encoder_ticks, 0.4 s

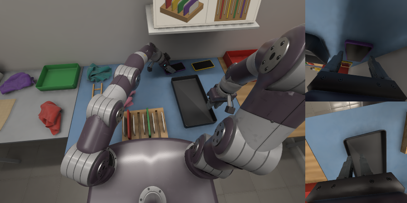R joints 26 0 17 129 1 33 -30, 294 -302 922, 1 0 -100, -7 100 0, 24. L joints -21 72 13 28 -137 -48 103, 642 -154 832, 19 -62 -76, 96 29 1, 76. Torso joints 630. Base. Head -3 60. Camera 9 -5 1488, 49 -2 -87, -5 -100 0
2345,2044,2246,3520,2055,2427,1702,24,1810,2871,2199,2361,488,1502,3221,76,630,0,0,2048,2015,2733

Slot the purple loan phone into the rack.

2345,2044,2246,3520,2055,2427,1702,24,1811,2886,2195,2355,491,1505,3216,76,630,0,0,2048,2014,2731
